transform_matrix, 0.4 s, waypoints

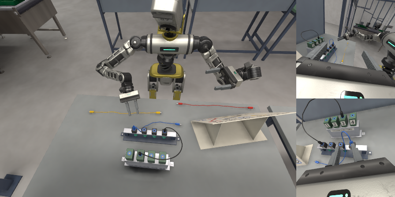R 507 -187 187, 78 29 -55, 29 -95 -9, 35. L 365 223 336, 20 -98 -7, -98 -20 -1, 110. Base. Camera 885 -36 842, -59 -10 -80, -10 99 -5
right matrix: 0.551 0.295 0.781 0.507 0.092 -0.951 0.294 -0.187 0.830 -0.090 -0.551 0.187; gripper: 0.035
left matrix: 0.002 -0.980 0.201 0.365 -0.071 -0.200 -0.977 0.223 0.997 -0.012 -0.070 0.336; gripper: 0.110
base: 0.000 0.000 0.000

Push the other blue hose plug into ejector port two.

right matrix: 0.783 -0.050 0.619 0.497 -0.393 -0.812 0.432 -0.119 0.481 -0.582 -0.655 0.185
left matrix: 0.002 -0.980 0.201 0.365 -0.071 -0.200 -0.977 0.222 0.997 -0.012 -0.070 0.336
